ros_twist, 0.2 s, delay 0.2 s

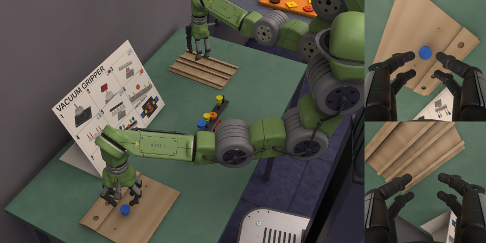R 526 -409 130, 0 0 -100, -61 79 0, 43, tips 18 -30 146, 18 29 146, -18 30 146, -18 -29 146. L 580 311 92, 0 -1 -100, 95 30 0, 34, tips 19 25 146, 18 -25 146, -18 -25 146, -18 25 147. Base. Camera 227 949 1130, 18 -68 -71, -97 -26 0

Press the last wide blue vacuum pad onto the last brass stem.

right_twist: {linear: {x: 0.000, y: 0.000, z: 0.000}, angular: {x: 0.00, y: 0.00, z: 0.00}}
right_gripper: {position: 0.043}
right_thumb: {thumb_x: 0.000, thumb_y: 0.000, thumb_z: 0.000}
right_index: {index_x: 0.000, index_y: 0.000, index_z: 0.000}
right_middle: {middle_x: 0.000, middle_y: 0.000, middle_z: 0.000}
right_ring: {ring_x: 0.000, ring_y: 0.000, ring_z: 0.000}
left_twist: {linear: {x: 0.010, y: -0.033, z: -0.071}, angular: {x: 0.04, y: 0.02, z: 0.00}}
left_gripper: {position: 0.042}
left_thumb: {thumb_x: 0.000, thumb_y: 0.000, thumb_z: 0.000}
left_index: {index_x: 0.000, index_y: -0.005, index_z: 0.000}
left_middle: {middle_x: 0.000, middle_y: -0.005, middle_z: 0.000}
left_ring: {ring_x: 0.000, ring_y: 0.000, ring_z: 0.000}
cmd_vel: {linear: {x: 0.000, y: 0.000}, angular: {z: 0.00}}
